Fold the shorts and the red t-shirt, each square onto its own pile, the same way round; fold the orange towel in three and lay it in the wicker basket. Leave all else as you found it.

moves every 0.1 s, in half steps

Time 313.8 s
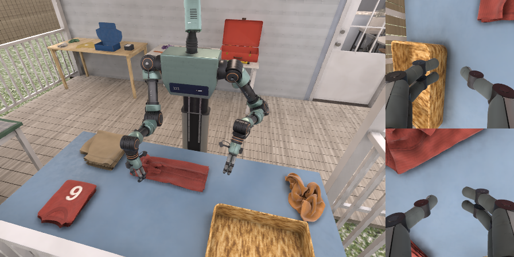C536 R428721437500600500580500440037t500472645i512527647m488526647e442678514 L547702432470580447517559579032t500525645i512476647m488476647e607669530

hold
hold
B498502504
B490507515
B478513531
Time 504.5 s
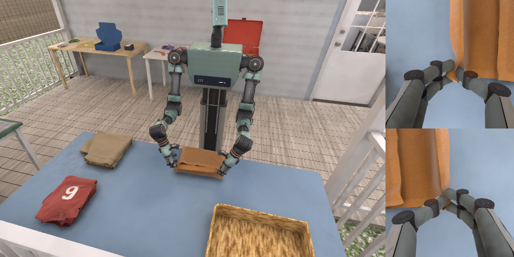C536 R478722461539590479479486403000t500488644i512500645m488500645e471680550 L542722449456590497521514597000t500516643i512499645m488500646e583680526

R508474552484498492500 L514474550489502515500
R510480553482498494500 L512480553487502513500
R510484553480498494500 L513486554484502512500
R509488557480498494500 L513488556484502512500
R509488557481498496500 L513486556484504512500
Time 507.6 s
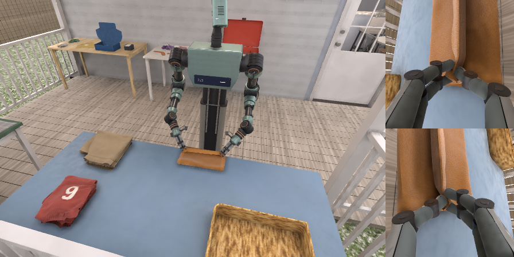C536 R487735511542557429485427433000t500488644i512500645m488499645e475672625 L552735499433557453514573567000t500515643i512499646m488500646e609672598

hold
R500498500
hold
Rt500527484i500480487m500481488 L500500500t500474486i500520487m500523486
Rt500514492i500494494m500495495 Lt500486494i500506495m500507494
Rt500495500i500516500m500516501 Lt500503501i500485500m500485500
Rt500485502i500524501m500525502 Lt500512502i500475501m500477500
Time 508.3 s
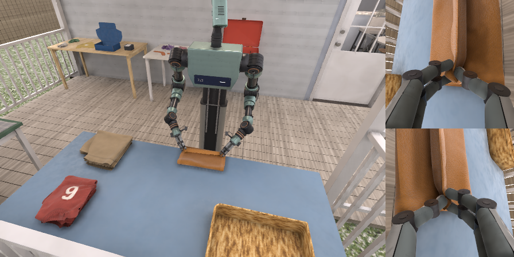C536 R487735511542557429485427433000t500488643i512503645m488503644e475672625 L552735499433557453514573567001t500514643i512496645m488497646e609672598

Rt500482503i500526502m500527502 Lt500516503i500475501m500473501
Ri500518501m500519501 Li500483501
Rt500495500i500508500m500508500 Lt500505501i500493500m500491500
Ri500501500m500501500 Li500499500m500499500
Rt500501500 Lt500499500i500501500
hold
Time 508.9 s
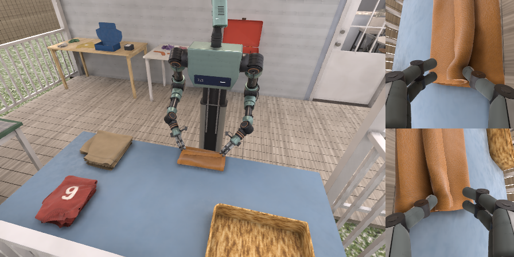C536 R487735511542557429485427433037t500473646i512526646m488527647e475672625 L552735499433557453514573567037t500528646i512473646m488474647e609672598

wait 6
R500500498
hold
hold
hold
R488496509 L515496503500502500500
R474494519500498498500 L532494505500502502500
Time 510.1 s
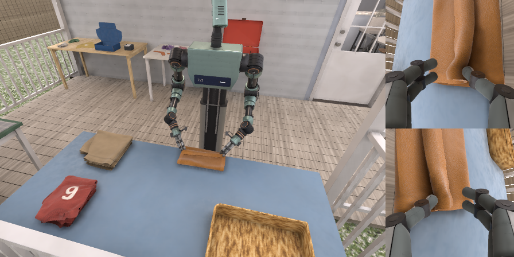C536 R486735511542557429485427433037t500473646i512526646m488527647e473672625 L553735499432557453515573567037t500528646i512473646m488474647e610672598

R469494524500496498500 L539494507500502502500
R467494524 L539494507500502502500
R471494523498498499500 L537494508499502502500
R475492526 L535492510499502502500
R485488530496500499500 L527488518497502503500
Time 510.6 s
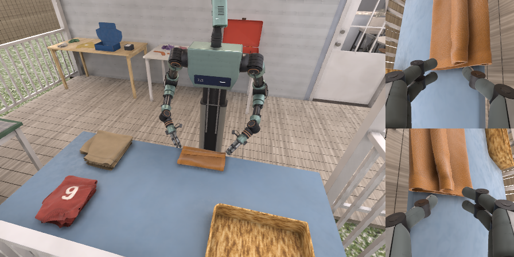C536 R479734518544555429486427434037t500473646i512526646m488527647e459666630 L563733501430555454515573566037t500528646i512473646m488474647e626667596

R489482533494500499500 L522482526494500501500
R494480534494500501500 L519480528494500501500
R495482532494500501500 L517482527494500501500
R499488521496500501500 L512488516
R499496506
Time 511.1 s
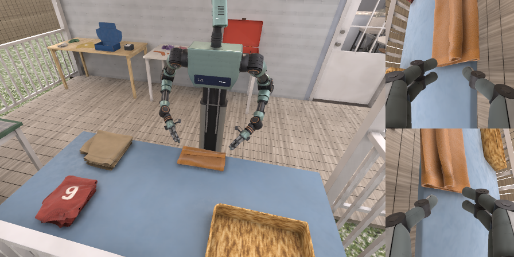C536 R477729526544552427486423437037t500473646i512526646m488527647e453658636 L568729507430552452514576563037t500528646i512473646m488474647e634659599

hold
hold
hold
hold
L499500502
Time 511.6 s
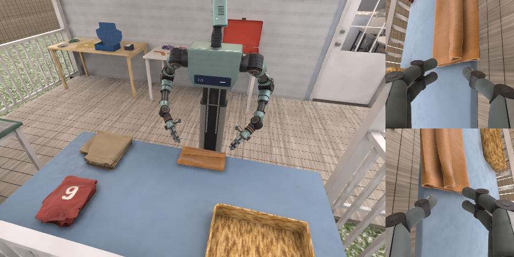C536 R477729526544552427486423437037t500473646i512526646m488527647e453658636 L568729507429552452514576563037t500528646i512473646m488474647e634659599

hold
L500500500
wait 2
R510492491512498497500t500491500i500508500m500508500 L487494497512502497500t500508500i500492500m500491500
R519488483525498492500t500483500i500517500m500517500 L476490495524502496500t500517500i500483500m500483500
R522488478531500491500t500483500i500517500m500517500 L474488494532500495500i500483500m500483500
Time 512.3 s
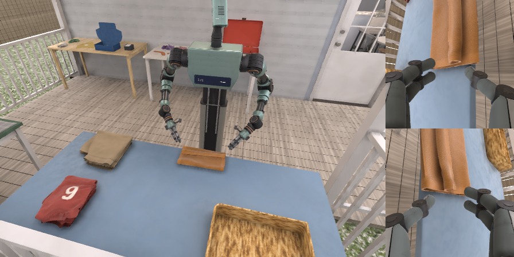C536 R479728524546557432485429431050t500466646i512532647m488533647e453659635 L566728507430557457515571569050t500534646i512467647m488467647e633660599

R520490479531500493500 L474490494534500494500t500511500
R520490481531500493500 L474490494533500492500
R520492481531500493500 L474492496531500493500
R520494481533500492500 L474494496532500495500
R520494481533500492500 L474496494532500495500
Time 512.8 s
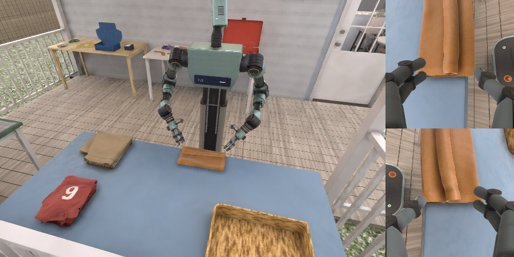C536 R484727520550571450481453414072t500455646i512544646m488544647e458668626 L559727506434571476519547586072t500545646i512456646m488456647e624669593

R520496481531500493500 L474496494532500495500
R522498480531500491500 L472496494532500495500
R522500480531500491500 L472500496532500495500
R522500480531498493500 L474502496532502495500
R522500480531498493500 L474502496532502495500
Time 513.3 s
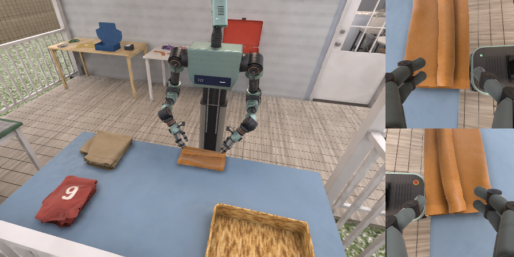C536 R490727515556578471478480404073t500455646i512544646m488544647e467679610 L552727505437578497520520596072t500545646i512456646m488456647e609679584

R522502480531500491500 L474502494531502493500
R520504481531500491500 L472504496531500493500
R520506481531498493500 L472506496532500495500
R522508480531498493500 L472508496532500495500
R521510483529500493500 L476510495530500495500
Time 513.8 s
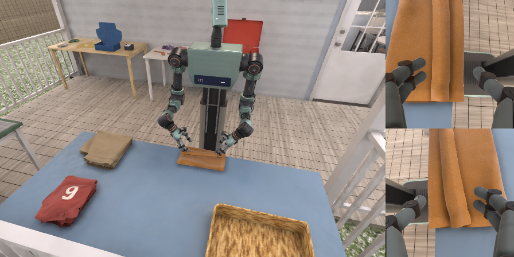C536 R495728511561579492479506403073t500455646i512544646m488544647e475685591 L546728505441579518521494598072t500545646i512456646m488456647e595685571

R514518490518500496500 L485518499518500496500
R506526501 L497526503
R502530508 L502532508
R499530506 L501530506
R500520502 L501520504
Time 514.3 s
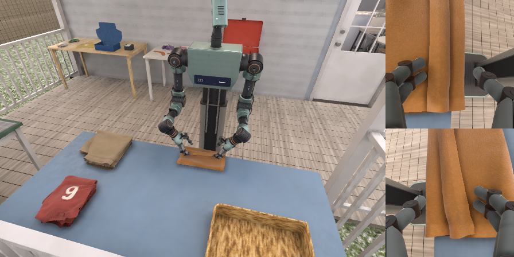C536 R498734509563578500479517404073t500455646i512544646m488544647e477686587 L543735505443578526521483596072t500545646i512456646m488456647e592685567

R500506500
hold
hold
hold
hold
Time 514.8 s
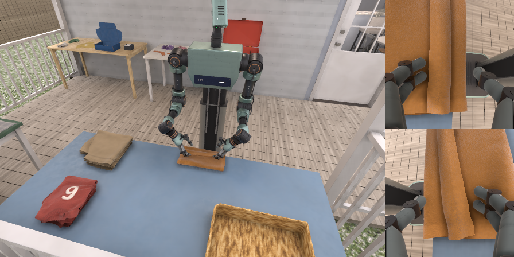C536 R498736509563578500479517404073t500455646i512544646m488544647e477686587 L543736505443578526521483596072t500545646i512456646m488456647e592685567

hold
R500498502 L500498502
hold
R501498504
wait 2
R503498514 L503498514
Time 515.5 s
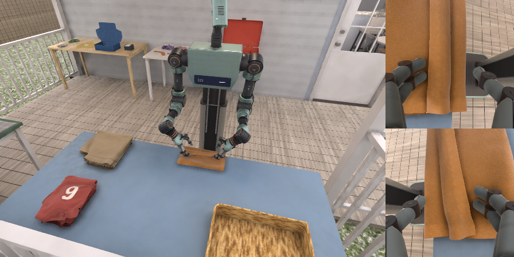C536 R498736509563578500479517404073t500455646i512544646m488544647e477686587 L543736505443578526521483596072t500545646i512456646m488456647e592685567

R506498525 L506498525
R508500533 L507498531
R508498533 L507498529
R507496531 L507496529
R507496531 L506496527
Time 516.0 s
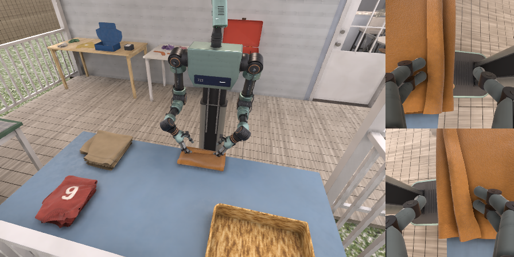C536 R499736517563578500479517404073t500455646i512544646m488544647e478685594 L545736512443578526521483596072t500545646i512456646m488456647e593684574

R507496531 L506494527
R507494529 L506494527
R505494532 L507494529
R505494532 L507494529
R507492531 L507494529
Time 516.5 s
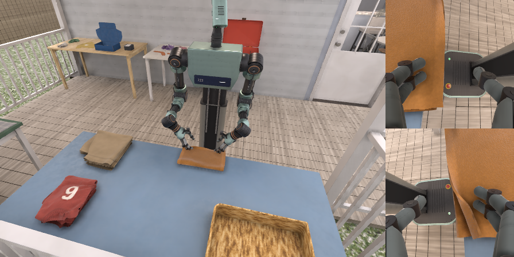C536 R501734525563578500479517404073t500455646i512544646m488544647e480683602 L546735519443578526521483596072t500545646i512456646m488456647e595682581

R507492529 L506494527
R507492529 L506494527
R507492529 L506492525
R506486525 L504486524
R506482523 L503480522
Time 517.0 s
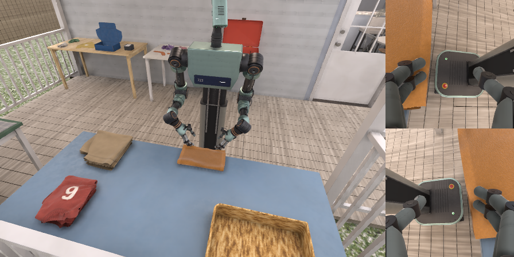C536 R503732532563578500479517404073t500455646i512544646m488544647e481680610 L548733525443578526521483596072t500545646i512456646m488456647e595679588

R505478521 L505478519
R505478519 L504480516
R503486512 L502486510
R501496506
hold
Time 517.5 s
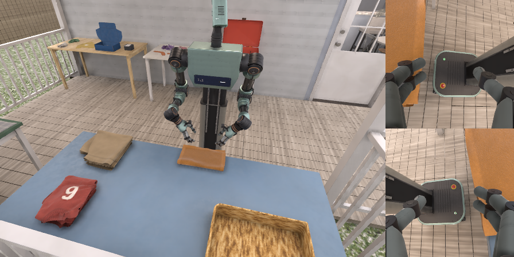C536 R503728536563578500479517404073t500455646i512544646m488544647e482678613 L548729529443578526521483596072t500545646i512456646m488456647e596677591

hold
hold
R500498500
hold
R500498498
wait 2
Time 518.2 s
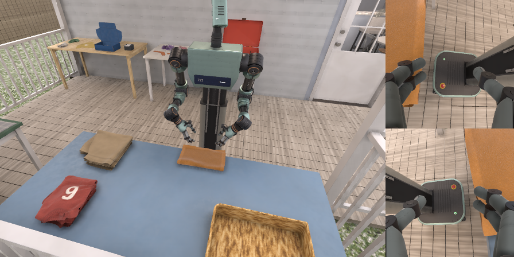C536 R503728535563578500479517404073t500455646i512544646m488544647e482678613 L548729529443578526521483596072t500545646i512456646m488456647e596677591

hold
R492500483 L500500482
R484502467 L498500464
R482502457 L497500453
R481502455 L497502451
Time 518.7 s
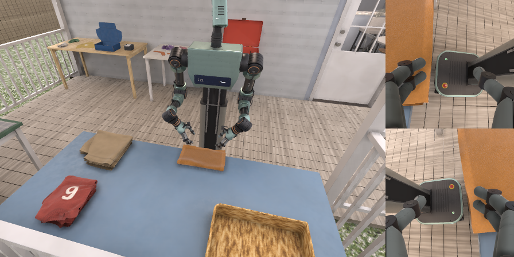C536 R501729530563578500479517404073t500455646i512544646m488544647e478681608 L548729523443578526521483596072t500545646i512456646m488456647e596680585

R480502458 L497500453
R480502459 L498500455
R485508462 L497506460
R487514462 L495512460
R489520463 L493520463
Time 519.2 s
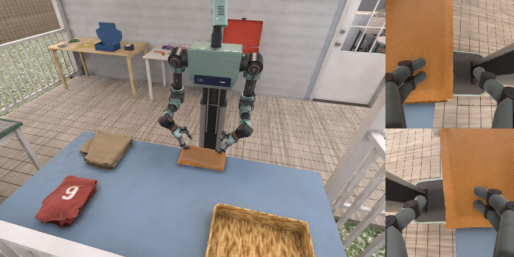C536 R496731519563578500479517404073t500455646i512544646m488544647e474684597 L547731511443578526521483596072t500545646i512456646m488456647e596684573

R492522467 L494524466
R495524479 L495524479500500500500
R498522492 L498522492
R500518502 L500518502
R501510504 L501510504
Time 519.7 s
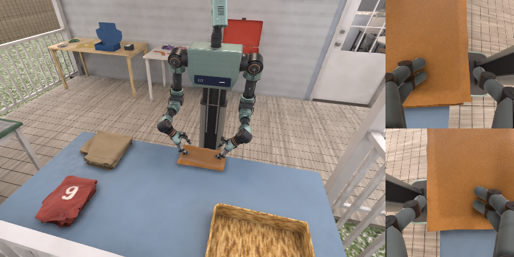C536 R495737514563578500479517404073t500455646i512544646m488544647e473685592 L546737506443578527521482596072t500545646i512456646m488456647e596685568

R500504502 L500506502
hold
hold
hold
R500500502
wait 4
R501500504
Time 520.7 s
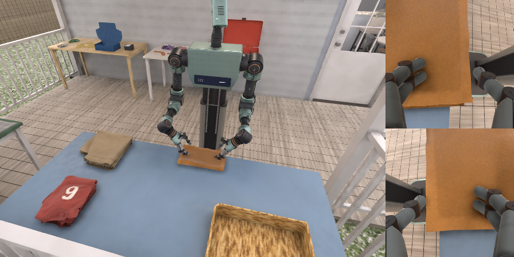C536 R495737514563578500479517404073t500455646i512544646m488544646e473685592 L546738506443578526521483596072t500545646i512456646m488456646e595685568

hold
hold
hold
R500502502 L500500502
Rm500499501 L500502502
R502502508 L501502506
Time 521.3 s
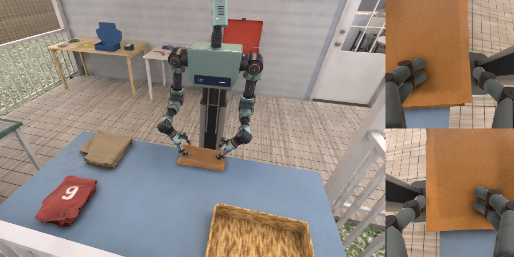C536 R495738514563578500479517404073t500455646i512544646m488545647e473685592 L546738506443578526521483596072t500545646i512456646m488456646e595685568

R503500514 L502500508
R504500518 L502500510
R504502518 L503500512m500501501
R504502518m500497500 L503500512
R504502518 L503502512m500502501
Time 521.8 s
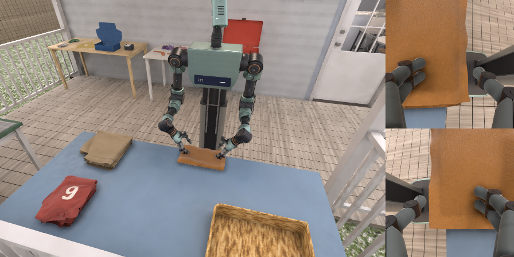C536 R496738518563578499479516404073t500455646i512544646m488546647e474684595 L546738508443578526521483596073t500545646i512456646m488454647e596685570

R505500519m500496500 L503502512m500503500
R504500518 L503500512
R503502512m500497500 Lm500504500
hold
Rm500497499 Lm500503500
Lm500503500
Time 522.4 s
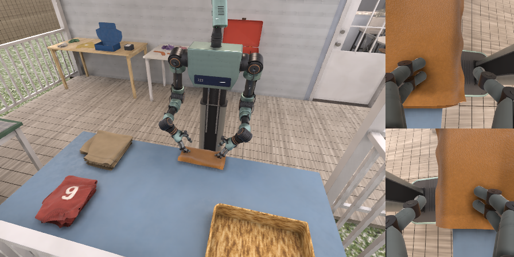C536 R496738520563578500479516404072t500455646i512544646m488543646e474684598 L547738509443578526521483596072t500545646i512456646m488456647e596684571

hold
Rm500499500
hold
R501498504t500504500i500496500m500496501 L500500502500500500500t500496500i500504500m500505500
R501490506494500501500 L501492506494500501500m500504500
R502482510486500503500t500515498i500488499m500488499 L502482510486500503500t500484498i500512499m500512499
R503478512483502506500t500503500i500497500m500497500 L503478514482500502500t500497500i500503500m500503500
R502478516483502506500t500499500i500500501m500501500 L503476514480500503500t500501500i500500501m500499500
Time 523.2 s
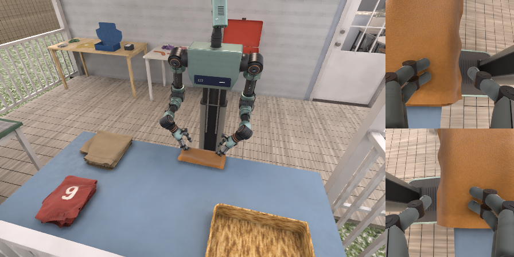C536 R496735521561579493478509403054t500464645i512536646m488535646e475682603 L547735510442579520521491597054t500535645i512464646m488465646e597683576

R502480516482500504500i500504501 L506480515482498502500i500497500
R502482516482500504500t500497500i500502500 L508484515482498502500i500498500
R500486516483500506500 L508486515482500502500
R500488518483502506500 L508488517482500504500
R501490520479502505500 L508490519480500503500
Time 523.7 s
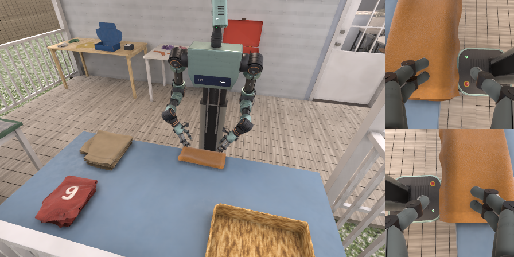C536 R496731525557580481478492403063t500459645i512539647m488539646e476678615 L549731514440580506520508598063t500540646i512461646m488460646e600679588

R501492522477502506500 L509492520476498504500
R501494522473500508500 L507494521472498504500
R501496522471500509500 L509496522468498505500
R502498524469502509500 L509498522466500506500
R500500525467502510500 L511500522468500505500
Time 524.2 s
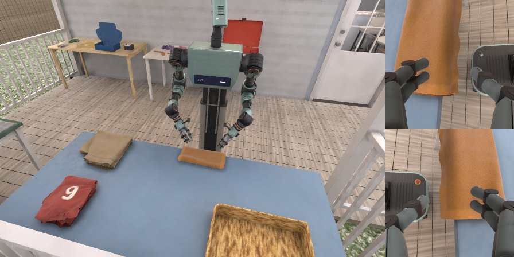C536 R496730531551576461478467408063t500459645i512539647m488539646e477668630 L551730519437576486519533593063t500540646i512461646m488460646e604669603

R499504523467502510500 L511504520468498503500
R501506520467502510500 L509506520466498504500
R501508520469502509500 L508508519466498506500
R499510523469502509500 L510508518468498505500
R499510521471500509500 L510510518470498503500
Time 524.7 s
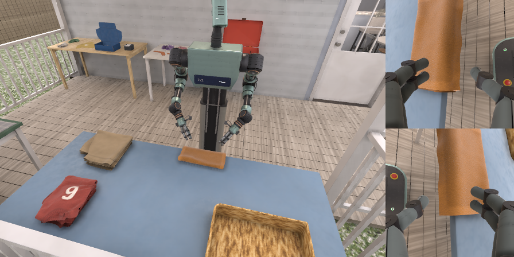C536 R496731536544566439481441422063t500459645i512539647m488539646e481657641 L553731524434566463516559579063t500540646i512461646m488460646e607658615

R500512518473500508500 L508514517472500503500
R499514515477500507500 L508516515476500504500
R499518515479502507500 L507516513478500503500
R499520513479502507500 L507518513478498503500
R501520512479500507500 L504520509478498503500
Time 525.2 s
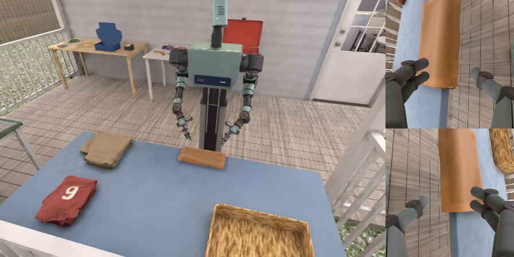C536 R496735540540554426484424436063t500459645i512539647m488539646e483653644 L556735528433554449513576564063t500540646i512461646m488460646e608654618

R500522510477500507500 L504522509478500503500
R499522506477500507500 L503522505478500503500
R499524502479500507500 L503526503478500503500
R500524500481500507500 L500524502480500503500
R500516500487502505500 L500516500486500501500
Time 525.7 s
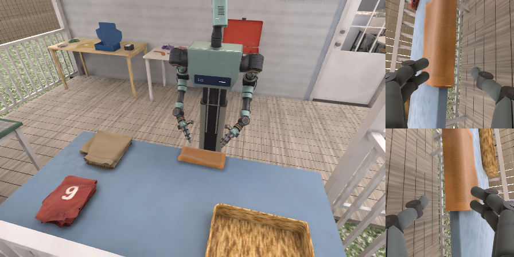C536 R496741542537541417489413452063t500459645i512539647m488539646e484657641 L556741529432542439510587548063t500540646i512461646m488460646e607657616

hold
hold
hold
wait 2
R499500496 L499500496
hold
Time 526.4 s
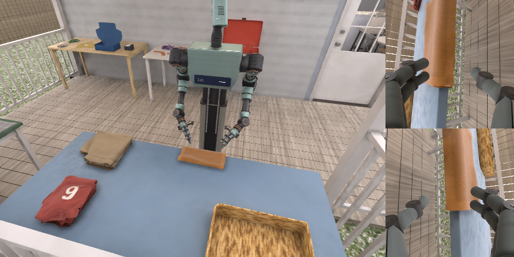C536 R496742542536539415490411455063t500459645i512539647m488539646e485657641 L556742529432540438510588546063t500540646i512461646m488460646e607658615

hold
hold
R498510492 L500510490498498500500
R498520484498502500500 L497520480496498499500
R497524478497502503500 L494524475496498499500
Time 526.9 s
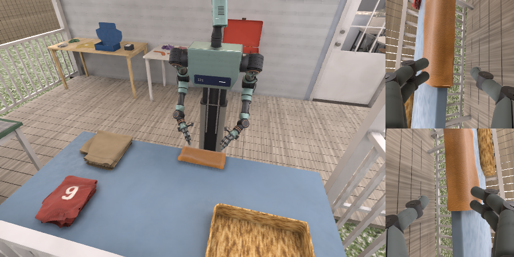C536 R496745540535539415490411456063t500459645i512539647m488539646e485659639 L556745527433539437510589544063t500540646i512461646m488460646e606660613

R497524478497502503500 L494524475
R496518476496500501500 L494518475498498500500
R496512472496500501500 L494512473496498501500
R493506469 L493506471
R493502469 L493504469498500500500
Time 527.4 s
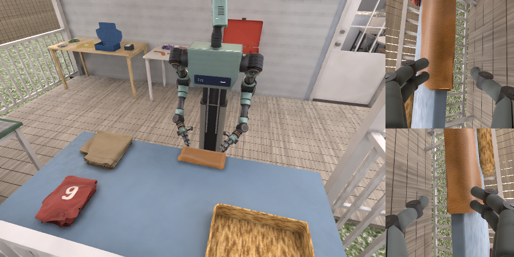C536 R494748533534537413491410458063t500459645i512539647m488539646e485665633 L554748520433537435509590542063t500540646i512461646m488460646e604666608

R493500469500500500500 L492500467
R492500467498500500500 L492500467
R493498469 L492498467
R493498469 L493498469
R495498468 L494498466
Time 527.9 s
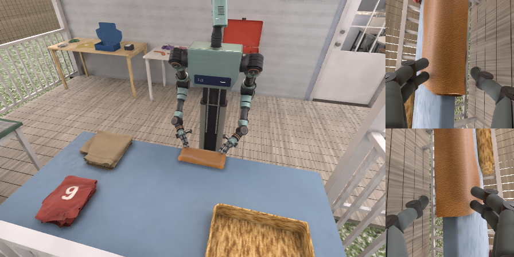C536 R492748525534536413491409459063t500459645i512539647m488539646e484668629 L552748511433536435509591542063t500540646i512461646m488460646e603669603

R495496470 L495496468
R495488481 L495488481
R498478492 L498478492
R501472504 L501472504
R502470508 L501470506
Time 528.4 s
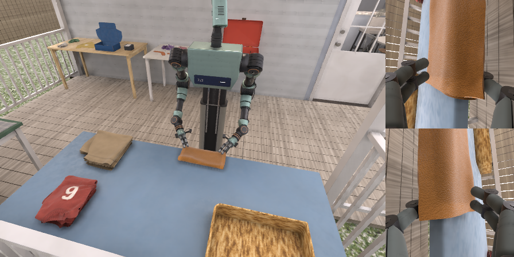C536 R492744522534536413491409459063t500459645i512539647m488539646e484668629 L552744508433537435509590542063t500540646i512461646m488460646e603669603

R501480506 L501480506
hold
hold
hold
hold
hold
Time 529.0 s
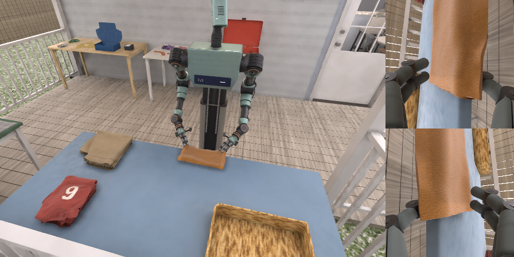C536 R492742523534536413491409459063t500459645i512539647m488539646e484667631 L552742509433537435509590542063t500541646i512461646m488460646e603668605

R501500504t500505500i500495500m500495500 L500500502t500495500i500505500m500505500
R501500506 L501500506
R501502506t500505500i500495500m500495500 L502502508t500495500i500505500m500505500
R501502506t500505500i500495500m500495500 L501502506t500495500i500505500m500505500
R501502506t500505500i500495500m500495500 L501502506t500495500i500505500m500505500
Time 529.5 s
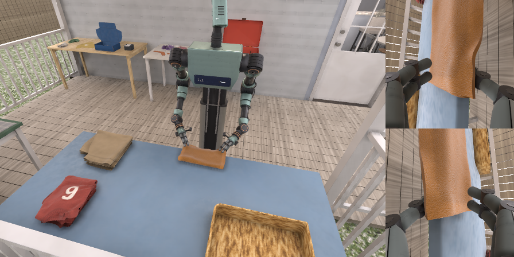C536 R492742524534536413491409459053t500464645i512534647m488534647e484667631 L552742510433536435509590542053t500535646i512466647m488465647e603668605

R501500504t500505500i500495500m500495500 Lt500495500i500505500m500505500
R500500502t500505500i500495500m500495500 L500500502t500495500i500505500m500505500
Rt500505500i500495500m500495500 L500500500t500495500i500505500m500505500
Rt500505500i500495500m500495500 Lt500494500i500505500m500505500
Rt500505500i500495500m500495500 Lt500494500i500505500m500505500
